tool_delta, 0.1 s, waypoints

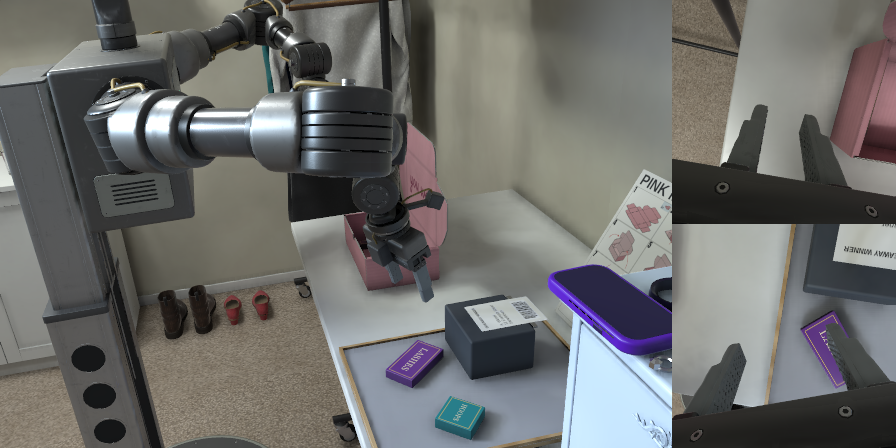R 85 543 929, 24 96 15, 54 0 -84, 72. L -10 526 1484, 32 95 -2, 18 -8 -98, 30. Base. Camera 1491, -3 41 91, 100 8 0

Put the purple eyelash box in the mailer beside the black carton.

R456544491508501474500 L500499501500501500500 B500500500
